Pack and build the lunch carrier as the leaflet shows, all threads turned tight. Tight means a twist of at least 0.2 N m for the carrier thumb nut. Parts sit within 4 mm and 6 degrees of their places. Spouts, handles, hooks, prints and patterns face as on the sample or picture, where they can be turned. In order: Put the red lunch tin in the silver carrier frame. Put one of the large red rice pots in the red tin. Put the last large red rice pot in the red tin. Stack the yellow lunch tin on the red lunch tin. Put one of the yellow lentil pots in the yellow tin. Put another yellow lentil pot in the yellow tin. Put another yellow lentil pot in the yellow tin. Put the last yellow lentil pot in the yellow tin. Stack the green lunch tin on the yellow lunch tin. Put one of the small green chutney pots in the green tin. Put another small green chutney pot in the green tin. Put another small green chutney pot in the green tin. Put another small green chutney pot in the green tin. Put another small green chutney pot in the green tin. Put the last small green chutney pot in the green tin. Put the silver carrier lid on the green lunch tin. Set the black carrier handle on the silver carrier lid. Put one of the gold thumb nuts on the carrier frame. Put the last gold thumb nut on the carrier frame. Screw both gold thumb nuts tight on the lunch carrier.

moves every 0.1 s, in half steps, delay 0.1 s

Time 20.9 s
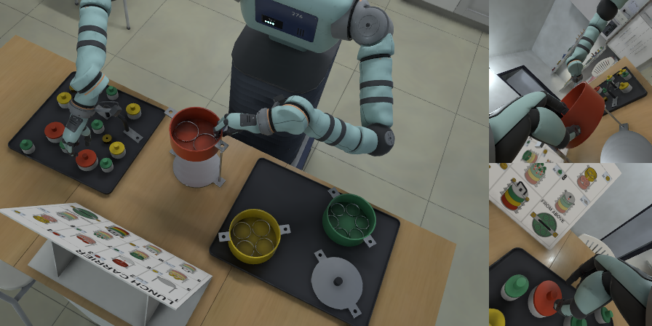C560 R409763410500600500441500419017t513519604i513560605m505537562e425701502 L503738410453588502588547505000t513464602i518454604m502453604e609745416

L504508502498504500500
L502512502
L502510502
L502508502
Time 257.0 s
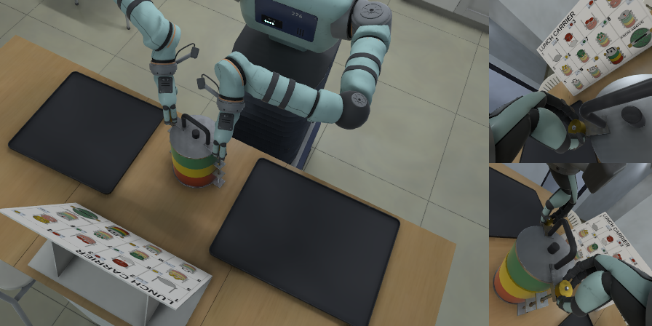C560 R470736423500600500500500400020t511525604i520558605m505557605e427685507 L502736398501600500519500598020t514476604i520444605m505443605e578705410

R504496500500576502500t503512497m500494498e525478452 L504496500500590500500t500487496i499507498
R504496500500586502500t504514496i499492499 L502496500500590500500t500486496i499508498m500509497
R504496500500588500500t504515495i499492498m500494498 L502496500500590500500t500484495m500509497
R502496500500590500500 L502496500500586500500
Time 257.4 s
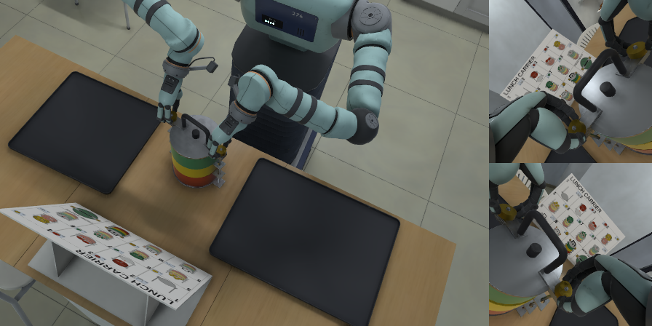C560 R470736423501600500446500416019t511525604i520557606m505556605e431680499 L502736398500600500576500565019t514476604i520445605m505444605e588720409

R502496500500590502500 L502496500500578500500
R502496500500578502500t502508498i499496499m500498499 L502496500500562502500t500492498i499504499m500504499e493522505
R502496500500560502500t500501500i500501500m500501500 L502496502500544502500t499500500i499500500m499500500
Rt500499500i500501500m500501500 Lt499501500i500499500m500499500
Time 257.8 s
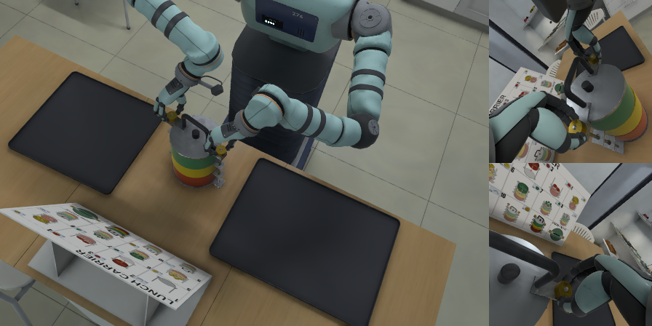C560 R471736422501600500408500462020t511524604i521557605m505556605e441676486 L503736397499600500598501517020t514477604i520445605m505444605e590725410

R500496502500490500500t500499500i500502500m500502500 L502496502498492498500t499502500i500499500m500498500
R500496502500456500500t501499500i500502500m500502500 L502496502498466498500t500502500i500498500m501498500
R500496504500430500500i500502500 L500496504500446500500
R500498504500416500500 L500496504500432500500t500501500
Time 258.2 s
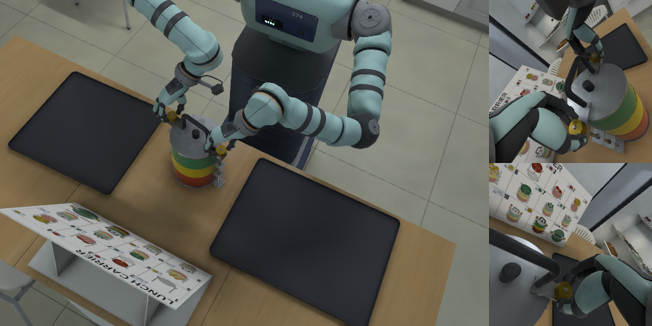C560 R471736422500600500415500448024t511522604i521559605m505558605e441676487 L503736397500600500596500529025t514479605i520442605m505442606e590725409

R500498502500414500500m500499500 L502496502500420500500e484474498
R500498502500414500500 L502498502500412500500
R500498502498412500500 L500498504500410500500
R500496502498432498500 L500496502498430502500
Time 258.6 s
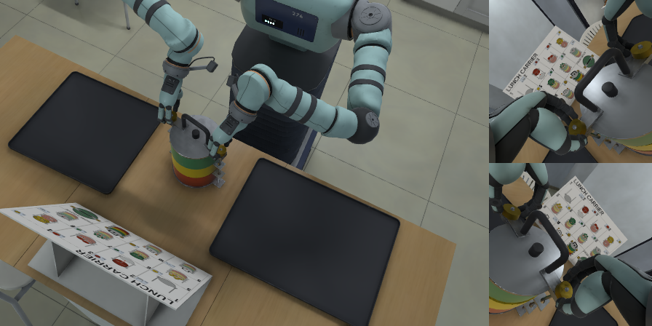C560 R470736422499600501464500407025t511522604i521560605m505558605e432680499 L503736398500600500561500579026t514480605i520441605m505441606e588719409

R500496502498468498500 L502494502498466502500
hold
R504496500 L504496500t499501500
R504496500500500500500 L502496500500500500500
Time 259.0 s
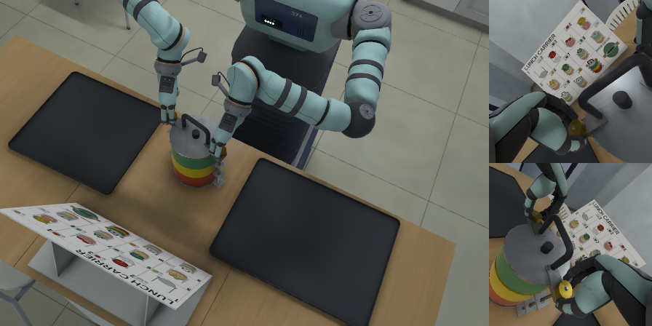C560 R470736422500600500486500401025t511522604i521560605m505558605e428683505 L502736398500600499541501591026t514480605i520442605m505441606e584713409

R502496502
hold
R502496502500486500500 L502496502500480500500i500499500
R502496500500464500500 L504498502502442500500
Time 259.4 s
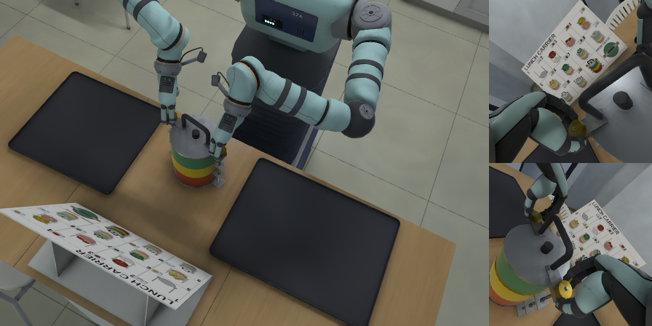C560 R470736423500600500487500401025t511522604i521560605m505558605e428683505 L502736398500600499539500592027t513481605i520442605m505441606e583713409

R502498502500456500500t502504500i499494500m500501500 L502498504500428500500t500495500i500505500m500506500
R500498504500462500500 L500494502498438500500
R502496502500482500500 Lt500495500m500501500e481464510
R504496500500508500500t501504499i499497499m500498500 L504496502500512502500t500498499i500501499m500503498
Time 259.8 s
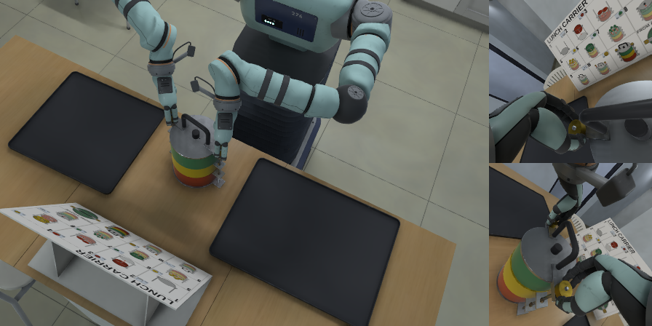C560 R470736422500600500515500401022t513524604i520559606m505559605e426685508 L502736397501600500495501600022t513478605i520444606m506443607e575701411

R504496502500530500500t500510497i499494498m500495499 L506496505500548500500t501491498i499503499m499506497
R504498502500546500500t501515495i499491497m500492498 L506496503502574500500t501486496i499507498m499510496
R504498502500562502500t501509497i499494498m500496499 L504496502502588500500t500489497i499507498m500508497
R504496502500576502500t502510498i499493499m500495499 L504496500500590502500t499488497i499508498m500509497
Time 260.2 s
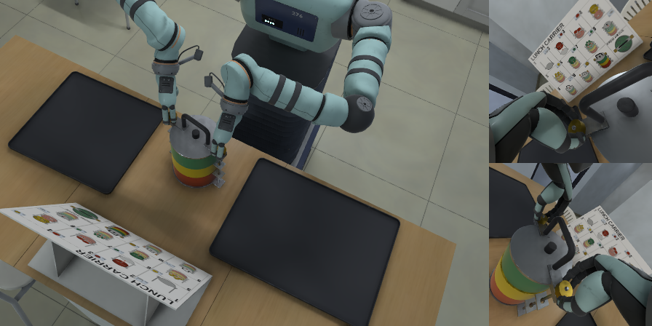C560 R470736423501600500489500401020t511525604i521558605m505557605e427684506 L502736398501600501535499594020t514476604i520444605m505443606e581707409

R504496500500584500500 L504496500500590502500t499487496i499508498m500509497
R502496500500586500500t503512497i499492498 L504496500500592500500t499486496
R502496500500588500500t503514496m500494498 L502496500500586500500
R502496500500588502500t503516495i498492498 L502496500500576502500t499486495
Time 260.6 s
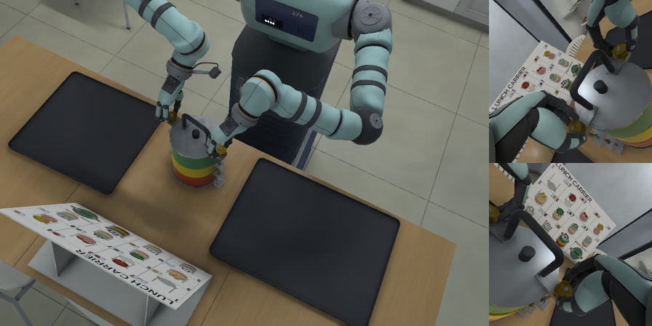C560 R470736422501600500432500426020t511524604i521557605m505556605e434679496 L502736398501600500586499551019t514476604i520445605m505444606e590719408

R502496500502578502500t501508498i499496499m500497499 L502496500500562502500t499493498i499503499m500504499
R502496500502560500500t500500501i500500501m500501500 L502496500500544502500t500499500i500499500m500499500
R500496502500538500500t500499500i500501500 L502496500500526502500t500501500i500499500
Rt501499500i500502500m500502500 L500496502500512500500t499502500i500499500m500498500
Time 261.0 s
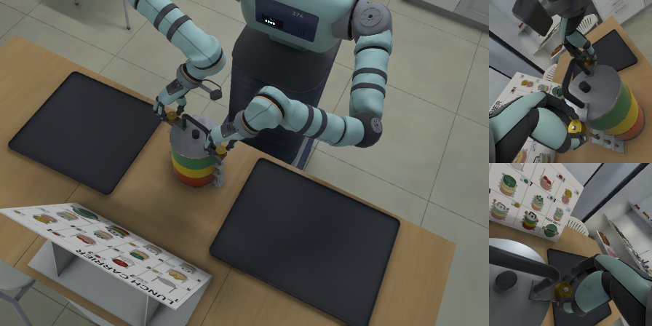C560 R470736422500600500404500471022t510523605i521557606m505557605e443676484 L503736397500600500599500512021t515477605i520443605m505443606e591723409

Rt501498500i500503500m500502500 Lt499502500i500498500m500498500
Rt501498500i500503500m500503500 Lm500498500
Ri500501500m500501500 Lt499501500
R502498502500488500500 L502498500500494500500
R504500502500466500500t501499500m500499500 L504498500500484500500
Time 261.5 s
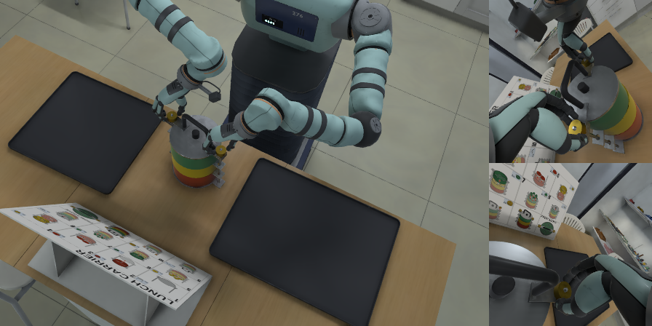C560 R470736422500600500404500474027t511520605i520560606m506560605e444675483 L502736398500600500600500509026t515480605i520441605m505441606e591723409

R502498502500438500500 L504498502500460500500
R500496504500412500500 L502498504500424500500e500484496
R500498504500398500500 L500496504500400500500
R500498504500394500500 L500496504500392500500
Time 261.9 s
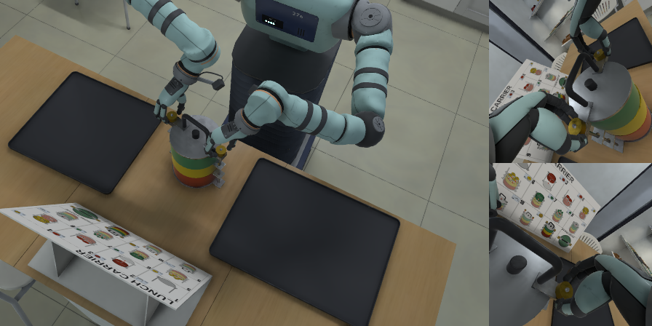C560 R471736422500600500424500435027t512520605i520560606m505559605e437677491 L503736397500600500591500541027t514480605i520441605m505440606e592721408

R500496502500392498500 L500496504500392500500
R500496502500392498500 L500496502500392502500
R500496502498414498500t501506500i500493500 L500494500498404502500t498495500i499506500m500506500
R502496500496452498500t501503500i499498500 L502494502498424500500
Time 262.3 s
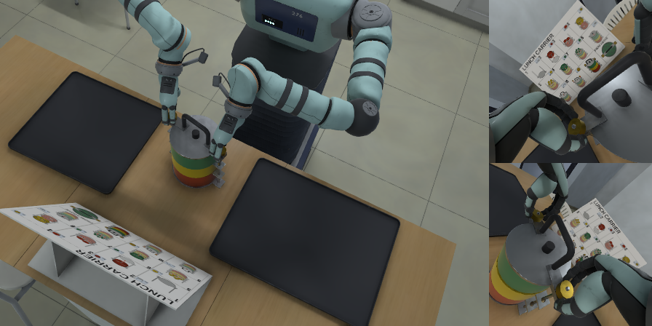C560 R470736423499600501496501400028t512520605i520560606m505559605e428683505 L503736398500600500533500594027t514480605i520441605m505440606e583708409

R502496500498486498500t501508498i499496499m500497499 Lt499495500m500506500e471480511
R504496502500508500500t501512496i499494498m500494498 L504496502500512500500t501496499i500501499m500502498
R506496501500532500500t501515495i499491498m500492498 L504498502502556500500t502490497i499504498m500505497
R504496500500564500500i499491498 L506498503502586500500t502484495i499507497m500507496
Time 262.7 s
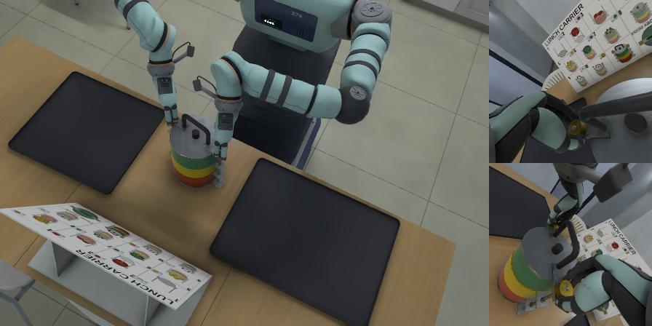C560 R470736423500600500514500401021t513525604i520558606m505558605e427685508 L502736397500600499506501600021t512478605i520444606m505444606e578702411

R504496500500586500500t502513496 L506496503500602500500i499508498
R504496500500598500500t503514496m499493498 L504496500500606502500t500485495i499510498m500508497
R502496500500602500500 L502496500500606502500
R502496500500602502500 L502496500500606500500
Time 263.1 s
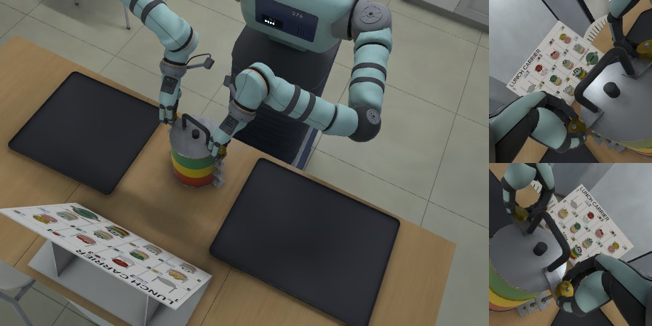C560 R470736422501600500457500410020t511525604i520557605m506557605e431681500 L503736398500600500570500571019t515476604i520444605m505444605e589717408

R502496502500592502500t501508498i499496499m500497499 L502496500500590500500t499493498i499505499m500504499
R502496502500572502500t500501500i500501500m501500500 L502496502500560502500t498500500i500500499m500499500
Rt500499500m501502500 Lt497501500i500499499m500498500
R502496502500488500500t500499500i500502500m500502500 L502496502498494500500t496502500i500499500m500498500e496506502
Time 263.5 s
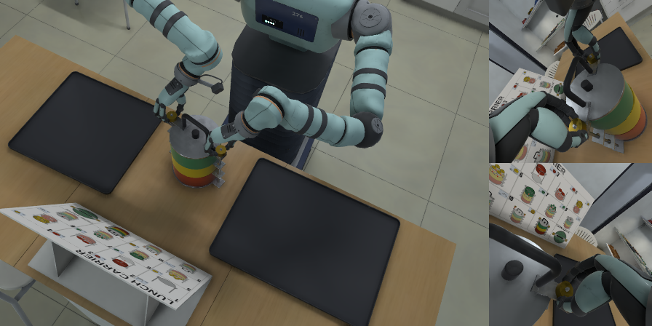C560 R471736422500600499410500456021t511524604i520557606m505557605e441676486 L503736397500600500599500515020t518476604i520443606m504444605e591723409

R502496504500446500500t500499500i500502500m500502500 L502496504498458498500t498502500i500498500m500498500e498498500
R500496504500418500500 L500498504500422498500i500499500
R500496504500404500500m500501500 L500498504500402500500t500501500m500499500
R500498504500398500500 L502496502498396500500
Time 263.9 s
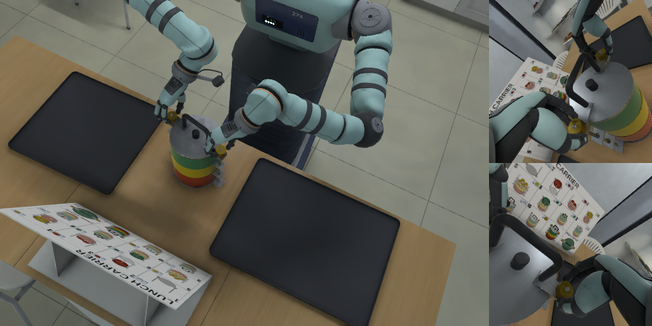C560 R471736422500600500429500429025t511522604i521560606m505560605e436678493 L503736397500600500590499543025t515478604i520441605m504441605e591721409

R500498502500400500500m500499500 L500496502500394500500t499501500
R498496500500406500500 L500496502500392500500m501500500
R498496500498424498500t501504500i499498500m500495500 L500496502498404500500t498496500i500505500m501505500
R500496500498454498500m500495500 L502494502498426502500t498496500
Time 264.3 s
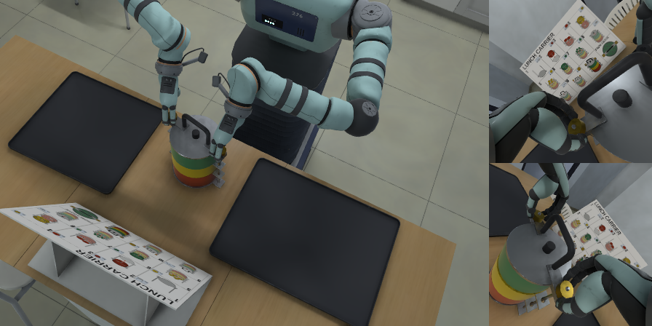C560 R470736422499600501496501400025t511522604i521560606m505560605e428684505 L503736398500600501532499595026t515479604i520440605m505441605e583708409

Rt501501500m500499500 L504494502500466502500t498496500i500505500m500505500e475482509
R506496501500504500500t501506498i500496499m500498499 L504496502500514500500t500498500i499501500m500502499
R506498503500532500500t501512496i499493498m500496498 L504498502500556500500t501491498i499503499m500505498
R506498503500564500500t502516495i499492498m500493497 L506498503502586500500t502485495i499506498m500508496
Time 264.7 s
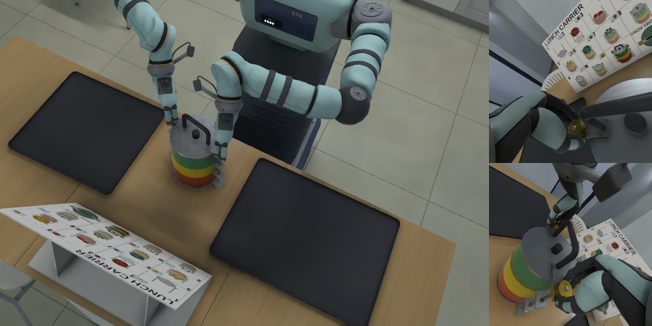C560 R470736422500600500514500401022t512523605i520559606m505558605e427685508 L502736397500600500506500600022t513478605i520444606m505443606e578703411

R506496501500586500500e525474454 L506496501500600500500t501484495i499508498m500509497
R504496500500598500500i499491498m500493498 L504496500500606500500t498484495i499509498m500510497
R504496500500602500500t504515496i499492498 L504496500500608500500m500509497
R502494500500604502500 L502496502500608500500t494486495i499510497
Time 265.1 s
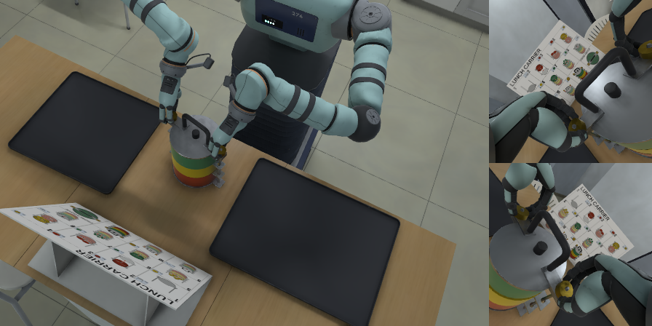C560 R470736423501600500457501410019t510525604i520557605m505557605e431680500 L503736397501600500570499572019t518475604i520443606m505444605e589717408

R502494500500592502500t502508498i499496499m500497499 L504496500500590502500t496494498i499504499m500505498
R504496500500572502500t499500500i499500500m500501500 L504496500500560502500t498501500i500498500m501500500e491522507
Rt499500500i500501500m500502500 Lt498503501i500496501m500499500
R500496502500488502500t499499500i500502500m500503500 L502498500500494500500t497504501i500496501m500498500
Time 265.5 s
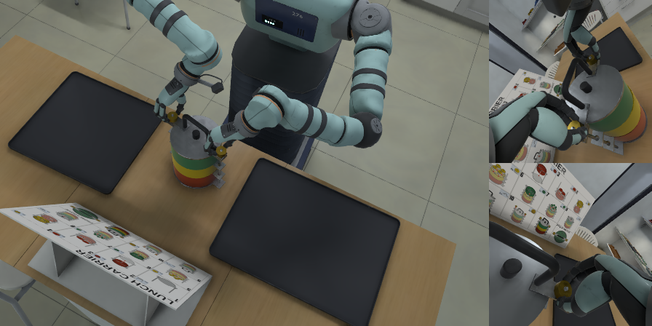C560 R471736422501600500410501456020t511523604i520557605m506556605e441676486 L503736398499600500599501515016t522473603i520446605m505444606e591724409

R500496502500446502500i500502500 L502498502500458498500t497504500i500496500m500498499
R500496502500418500500 L502498504500422498500m500498500
R498498504500404500500t500500499i499500500 L500496504500400498500m500499500
R498498504498398500500i500499500m500499500 L500496504500394500500e466456498
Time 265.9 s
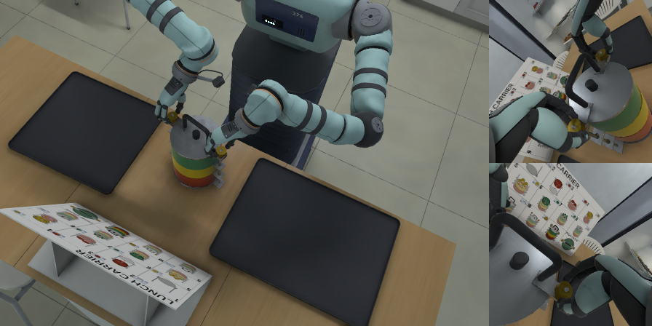C560 R471736422500600501429500429024t510522604i520560605m506559605e437677492 L503736397500600500590500543025t519478604i520441606m505441605e592721409

R500496504498400498500 L500496504498394500500
R500496502500406498500 L500498502500394500500t498501500
R500496500498424500500t503503501i500499500m500501501 L502496502498406500500t494498501i500505500m500501500
R502496500498454500500 L502494502498428500500
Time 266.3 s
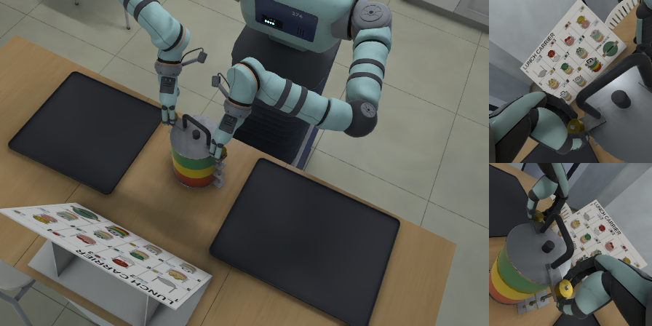C560 R470736422500600501496501400024t510522604i520560605m506558605e428683506 L502736397500600500532500595026t518479604i520440605m505439606e583709409

R504496502m500501500 L504494502t496497500i500505500m500502499
R504496502500504498500t501501499i500497499m500498499 L504496502500514500500t499500500i500501500m500502499
R506496501500532498500t501507498i499494499m500494498 L506496503502556500500t500494499i499503499m500504499
R506496501500564500500t501513496i499491498m499492498 L506498503502584500500t500489497i499506498m500506498
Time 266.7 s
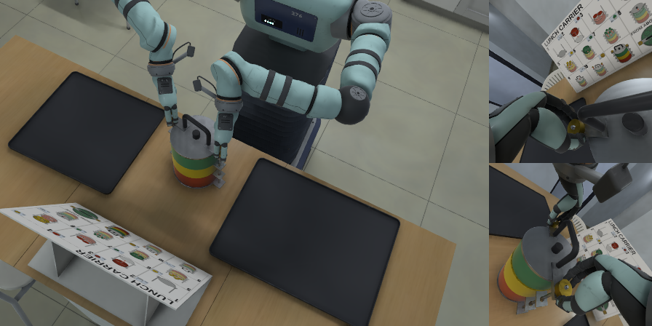C560 R470736422500600500514500401023t512524604i520560606m506559605e427684508 L502736397500600499507501600023t513477605i520443606m505440605e578703411

R506496503500586502500t502514496i499491498 L504498502500600500500t501486496i499508498m500508498e553586492
R504496502500598502500t503514496i499491498m500493498 L504496502500606500500t500486495i499509497m500508497
R504496500500602500500m500494498 L504498500500606502500t498487496i499508498
R502496500500602500500t503514496 L504498498500606502500t496487496m500509497
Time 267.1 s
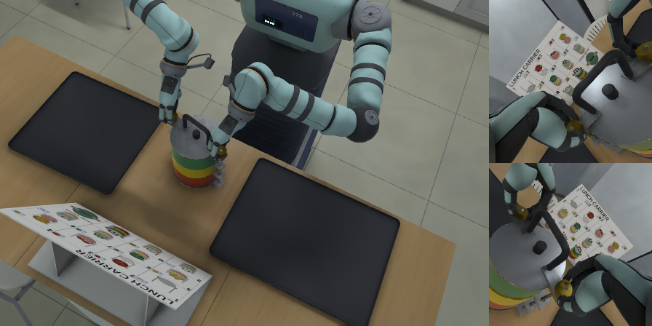C560 R470736423500600500456500410019t511526604i520558605m505556605e431680500 L502736398501600500570499571018t517474604i520445605m505442605e588718408

R502496500500592502500t502507498i499496499m500498499 L504496498500590502500t497494498i500503499m500504499
R502496500500572502500t500501500i500501500m500501500 L504496496502560502500t498502500i500498500m500499500
R500496500500534502500t499500500i500502500m500502501 L502496498t497504501i500497501m500498501
R500496502500488502500t500500499i500503500m500503500 L502496500500492500500t496505501i500496501m500498500
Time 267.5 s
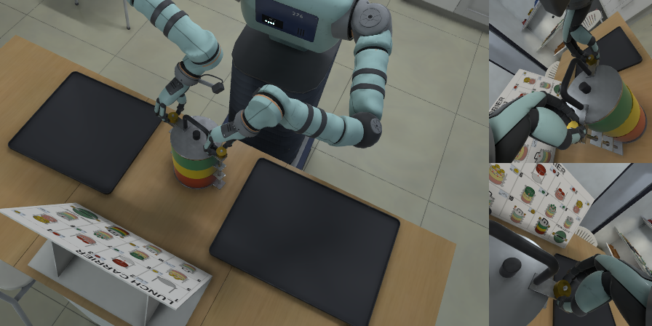C560 R471736422501600500410500456020t511524604i520558605m505555604e442676486 L503736398500600500599501515014t521471603i520447604m505442605e591724409

R500496502500446500500t501500499m500503500 L500498502500456498500t497504500m500498500e500496500
R498498502500416500500i500501500m500502500 L500498504500422498500t498502500i500498500
R498498504500402500500i500499500 L500496504500402500500t499501500
R500496504500398500500t500501500 L500496504500396500500
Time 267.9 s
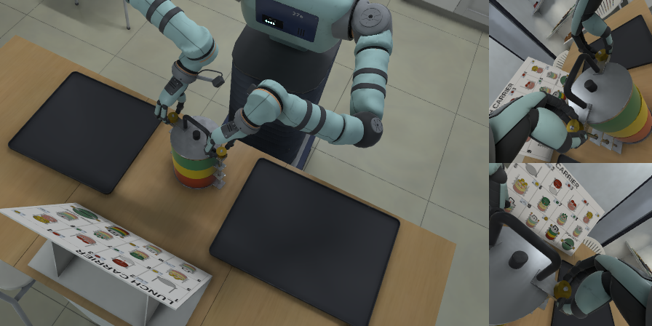C560 R471736422500600500429500429024t511522604i521561605m505558604e436677493 L503736397500600500590500544023t517476604i520443605m505439605e591722409

R500496504500400500500 L500496504500394500500e449450503
R500498502500404498500i500498500 L500496502500394502500
R502496500498424498500t502503501i499499500m500501501 L502496502500406502500t496497501
R502494502496454500500 L504494502498426500500t496498500i500502500m500503500
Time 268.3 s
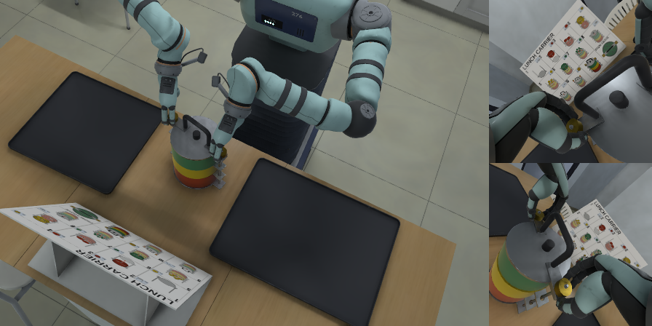C560 R470736422500600501496501400024t511523604i521561606m505558605e428683506 L502736397500600500532500595025t517477604i520442605m505438605e582710409

Rt501500500m500499500 Lt497492498i499505499m500506498
R504496502500504500500t501504499i500496499m500497499 L504494502500514500500t500487496i499508498m500508498
R506496501502532500500t501508497i499493499m500494498 L504496502502556500500t501489496m500507498
R506496501502564500500t501510497i499492498m500494498 L504496502502586500500t500492497i499507498m500505498
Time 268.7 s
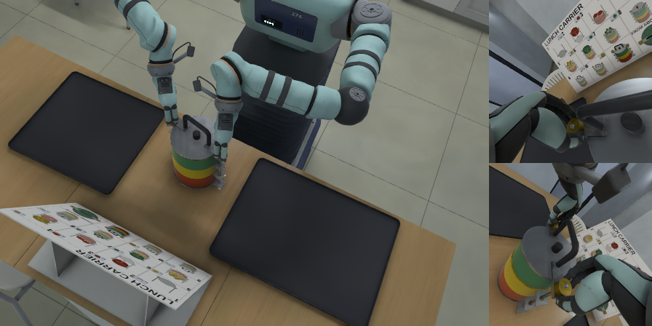C560 R470736422500600500514500401022t513525604i520562606m505558605e427685508 L502736397501600499507501600020t514474604i520442605m505440605e578703410

R504496502500586500500t502510496i499492498 L506496503502600502500t499492497m500505498
R504496502498596500500t503512496i499492498m500495498 L506496503500604502500t498491497m500506498
R504496500500602502500 L504496500500606502500t496491497i499506499e534562504
R502496500500602502500t502508498i499494499m500498500 L504496498500608500500t495491497i499505499m501508498
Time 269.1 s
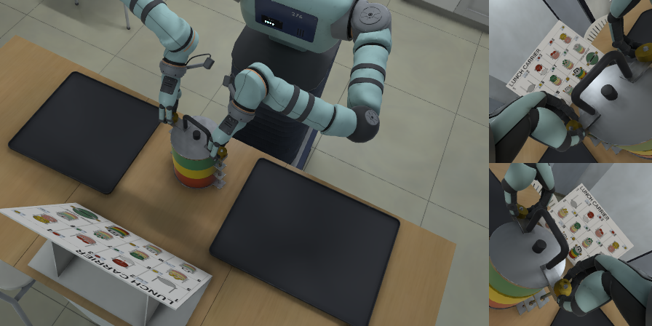C560 R470736423501600500456500410018t512526603i520560605m505555604e431681500 L502736398501600500570499572016t517471603i520446604m505441605e588718408

R502496500500590502500t501504499i499497500m500499500 L504496496500590502500t497496499i500501500m500504499
R502496500500570502500t499500500i500501500m500502501 L504496496502560502500t500503500i501497500m500499500
R502496500500544502500t500499500i500502500m500503500 L502496498500532502500t500505501i501495501m499497501
R502496500500520500500t501499500i501503500m500503500 L502496502500514502500t498505501m500496500
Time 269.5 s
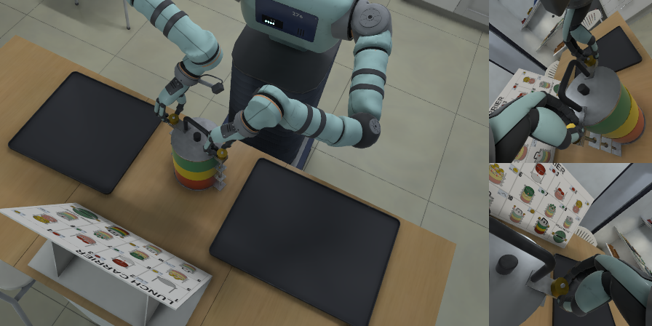C560 R471736422500600500410500456018t511526604i520558605m505554604e442676486 L503736397500600500599500515010t520468602i519448604m505443604e590724409

Ri500501500 Lm500498500
Ri500498500 Lm500501500
Lt497501500m500503500
Li501499500
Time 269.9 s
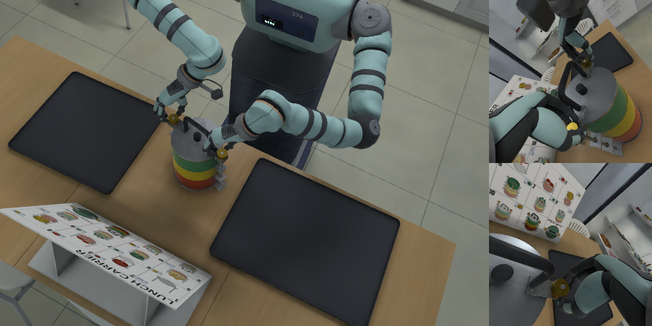C560 R471736422500600500406500465022t511524604i520560605m505556604e443675484 L503736397500600500600500510018t520473603i519445605m505440605e591725409

Rt502502499 Lt497500500
R502496498 L502494498t497500500
R507496493500496500500 L503494494500498500500t497500500
R507498495500476500500 L503494494500480500500
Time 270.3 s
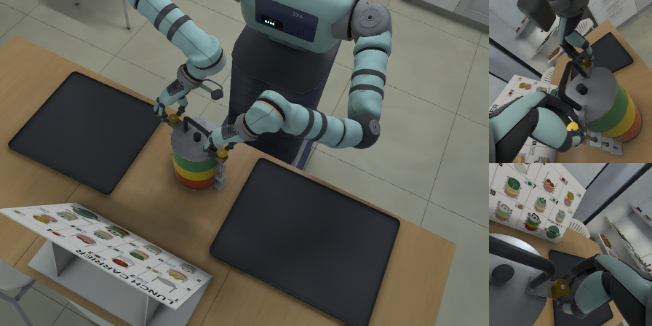C560 R471736422500600500407500464021t511524603i520559605m505557604e443675484 L503736396500600500600500510018t519473603i520444605m505442605e591725409

R502498498500452500500t502503500 L502496496498456500500t496499500i500500499
R500498500500426500500 L500496500498428498500e498486498
R500498502500404500500t502503500 L500496502500404500500t496498500
R498498504500394500500 L500496502500392500500
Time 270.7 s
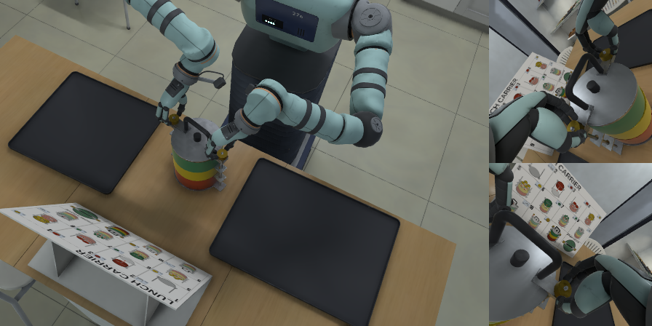C560 R472736421500600500431500428022t513524604i520559605m505557604e438677490 L503736396501600500587499549020t517475603i520444604m505441605e591722409

R498498504500394498500t500503499 L500496502500390500500t498497499
R500496502500402498500t500503499 L500496504500390502500t500496499i500501501m500503499
R502496502498416498500t499500500m500501501 L502496502498394502500t497500500i500497502m500502500
R504496502498448498500t499503500i499495499m500499500 L504496502498414500500t499496500i500499501m500505499
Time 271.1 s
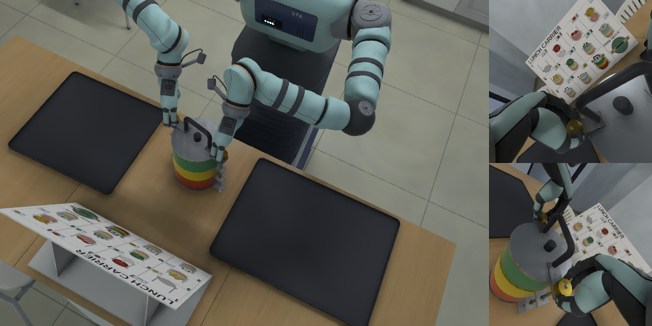C560 R471736421500600501500501400021t514525603i520561606m505557604e429683504 L503736396500600500523500597020t514474603i520443604m505440605e583710409

R504496502498480500500t500508498i499493498m500496499 L504494502500442500500t500490498i499503499m500507498
R506496503500494500500t500511497i499492498m500495498 L504494502500490502500t502488497e494480503
Rt501512496i499491498m500495498 L504496502500536502500t502491497
Rm500495498 L506496503502574500500t502492498i500502500
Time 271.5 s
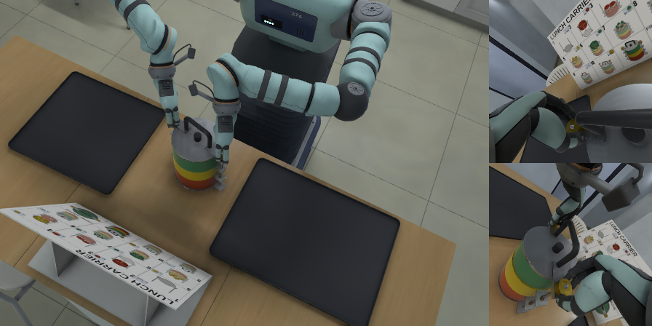C560 R471736421500600500516500401019t513526603i520560605m505557604e427685506 L502736396500600499497501600020t513474604i520442605m505440605e575699412

L506496503502598500500
Rm500495499 L504496502500606502500i500503500
L504496502500608502500t498491497i499503499m500507498
L504496500500610500500t497491497i499503499m500508498
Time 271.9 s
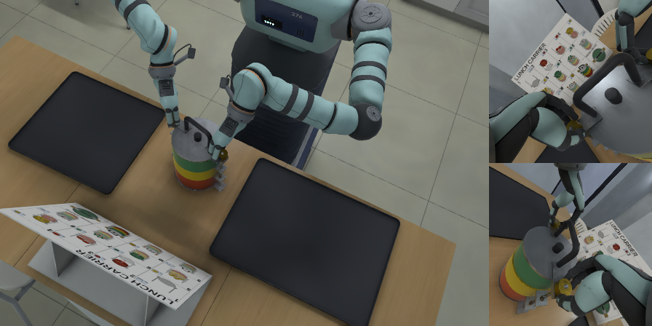C560 R471736421500600500516500401019t513527603i520560605m505556604e427685507 L503736396500600500564499577017t517472604i520444605m505441605e587713408

Rt501509498i499493499m500497499 L504496498500606500500t497493497m500506498
Rt500503500i500498500m500499500 L504496496500586502500t498499500i500499501m500501500
Rt499499500i500500499m500501500 L504496498500562502500t498503501i501498501m500498500
R500496500t499499500i500500499m500502500 L504496500500534500500t498505501i501497500m500496500
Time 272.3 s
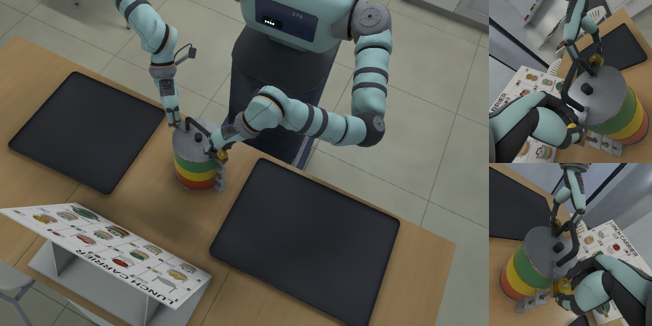C560 R471736421500600500516500401019t515526604i520561606m505556605e427685506 L503736396500600499599500517012t520468603i519445605m504443605e592721408

Lt497506501i501497500m500496500
Lm500498500
Ri500500501 Lm500501500
Rt499498500i500502501m500502500 Lt498503500i500497500m500501500
